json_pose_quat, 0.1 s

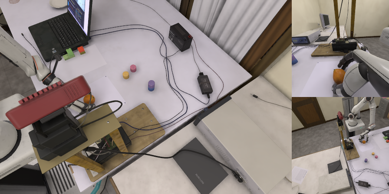R 425 71 38, 59 -16 -79, -26 -97 0, 68, tips 21 22 177, 34 111 178, 9 111 178, -14 60 86, -31 57 79. Camera 441 -441 860, 26 39 -89, 83 -55 0
{"arm": {"position": [0.425, 0.071, 0.038], "rotation": [0.042, 0.938, -0.122, 0.321], "gripper": 0.068, "thumb": [0.021, 0.022, 0.177], "index": [0.034, 0.111, 0.178], "middle": [0.009, 0.111, 0.178], "ring": [-0.014, 0.060, 0.086], "little": [-0.031, 0.057, 0.079]}}

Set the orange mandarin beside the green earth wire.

{"arm": {"position": [0.425, 0.072, 0.044], "gripper": 0.078, "thumb": [0.021, 0.015, 0.177], "index": [0.034, 0.118, 0.178], "middle": [0.009, 0.118, 0.178], "ring": [-0.014, 0.058, 0.092], "little": [-0.031, 0.056, 0.082]}}
